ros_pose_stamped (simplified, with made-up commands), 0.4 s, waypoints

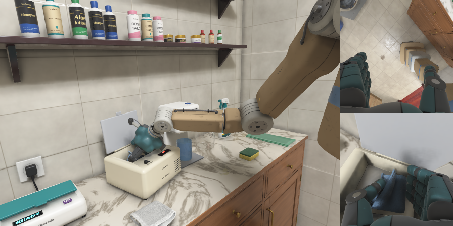R 629 -570 955, 57 -43 -70, -32 -90 30, 60, tips 0 -45 180, 43 41 184, 14 41 184, -14 41 184, -43 41 184. L 283 336 1287, 0 0 -100, 0 -100 0, 156, tips 0 97 180, 43 -93 183, 14 -93 183, -14 -93 183, -43 -93 183. Camera 378 278 1339, 10 -97 -23, -99 -9 -5
right_pose: {position: {x: 0.6287, y: -0.5703, z: 0.9555}, orientation: {x: 0.916, y: -0.102, z: 0.332, w: 0.199}}
right_gripper: {position: 0.0598}
right_thumb: {thumb_x: 0.0000, thumb_y: -0.0447, thumb_z: 0.1800}
right_index: {index_x: 0.0427, index_y: 0.0409, index_z: 0.1845}
right_middle: {middle_x: 0.0142, middle_y: 0.0409, middle_z: 0.1845}
right_ring: {ring_x: -0.0142, ring_y: 0.0409, ring_z: 0.1845}
right_little: {little_x: -0.0427, little_y: 0.0409, little_z: 0.1845}
left_pose: {position: {x: 0.2834, y: 0.3358, z: 1.2869}, orientation: {x: -1.000, y: 0.000, z: 0.001, w: 0.002}}
left_gripper: {position: 0.1564}
left_thumb: {thumb_x: 0.0000, thumb_y: 0.0966, thumb_z: 0.1802}
left_index: {index_x: 0.0427, index_y: -0.0933, index_z: 0.1834}
left_middle: {middle_x: 0.0142, middle_y: -0.0933, middle_z: 0.1834}
left_ring: {ring_x: -0.0142, ring_y: -0.0933, ring_z: 0.1834}
left_little: {little_x: -0.0427, little_y: -0.0933, little_z: 0.1834}

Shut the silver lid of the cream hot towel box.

right_pose: {position: {x: 0.6284, y: -0.5699, z: 0.9582}, orientation: {x: 0.916, y: -0.102, z: 0.332, w: 0.199}}
right_gripper: {position: 0.0807}
right_thumb: {thumb_x: 0.0000, thumb_y: -0.0547, thumb_z: 0.1800}
right_index: {index_x: 0.0427, index_y: 0.0509, index_z: 0.1835}
right_middle: {middle_x: 0.0142, middle_y: 0.0519, middle_z: 0.1834}
right_ring: {ring_x: -0.0142, ring_y: 0.0512, ring_z: 0.1836}
right_little: {little_x: -0.0427, little_y: 0.0509, little_z: 0.1835}
left_pose: {position: {x: 0.2835, y: 0.3355, z: 1.2869}, orientation: {x: -1.000, y: 0.000, z: 0.002, w: 0.002}}
